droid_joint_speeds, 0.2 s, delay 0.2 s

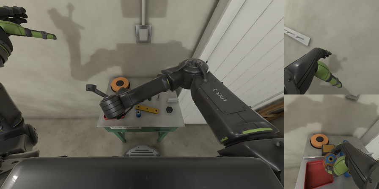R joints 84 -4 -99 112 -138 102 -31, 377 131 120, 18 36 -91, 89 -45 0, 39, tips 15 18 124, 23 72 125, 5 72 125, -10 42 56, -22 42 51. L joints 29 47 18 140 30 -81 85, 461 347 443, 88 -38 -30, -48 -77 -43, 96, tips 15 12 123, 21 -106 124, 4 -106 125, -13 -107 122, -28 -104 102. Torso joints 463. Base. Head 0 54. Camera 95 3 562, 58 0 -81, 0 -100 0

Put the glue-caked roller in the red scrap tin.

[-0.42, -0.06, -0.08, -0.21, -0.42, -0.02, -0.13, 0.75, 0.000, 0.000, 0.000, 0.000, 0.000, 0.000, 0.000, 0.000, 0.000, 0.000, 0.000, 0.000, 0.000, 0.000, 0.000, -0.01, 0.00, -0.01, 0.00, -0.01, 0.00, 0.00, 0.00, 0.000, 0.000, 0.000, 0.000, 0.000, 0.000, 0.000, 0.000, 0.000, 0.000, 0.000, 0.000, 0.000, 0.000, 0.000, 0.003, 0.000, 0.000, 0.00, 0.00, 0.00]
